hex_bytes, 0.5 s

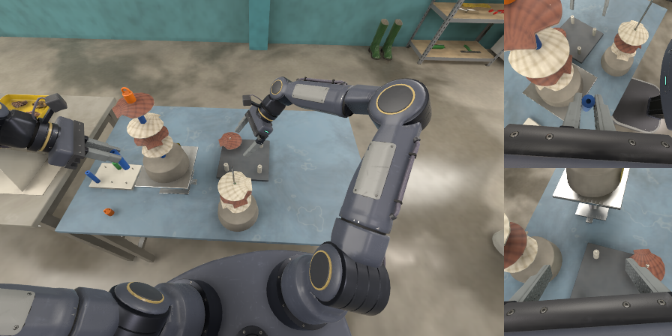R -33 573 503, -59 79 -18, -29 1 96, 110. L -354 432 334, 55 79 26, 42 0 -91, 17. Base. Camera 770, 0 83 56, 100 0 0

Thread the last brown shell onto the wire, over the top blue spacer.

584C9DACC6A28019C1000D4CA8D92F74A7FA8DEE61800800800
